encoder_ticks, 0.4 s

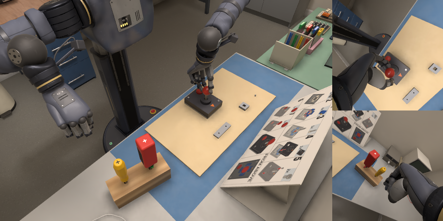R joints 105 95 -87 130 -101 75 -144, 419 -381 1111, 0 0 -100, 100 0 0, 0, tips 21 44 80, 17 47 124, 7 43 74, -10 40 67, -22 39 60. L joints 95 25 -104 104 100 -82 -120, 459 67 960, 45 -14 -88, 84 -26 47, 35, tips 15 -22 125, 24 -72 125, 6 -72 126, -10 -41 59, -22 -40 53. Torso joints 725. Base. Camera 819 -462 1585, -48 42 -77, 70 71 -5
3241,3129,1061,3525,900,2896,413,0,21,44,80,17,47,124,7,43,74,-10,40,67,-22,39,60,3132,2329,863,3234,3184,1119,679,35,15,-22,125,24,-72,125,6,-72,126,-10,-41,59,-22,-40,53,725,0,0,2048

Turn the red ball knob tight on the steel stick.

3240,3129,1060,3525,900,2895,413,1,21,44,80,17,48,125,7,43,74,-10,40,67,-22,38,61,3141,2318,851,3200,3207,1213,1244,36,15,-22,125,24,-72,125,6,-72,126,-10,-40,65,-22,-39,59,726,0,0,2048
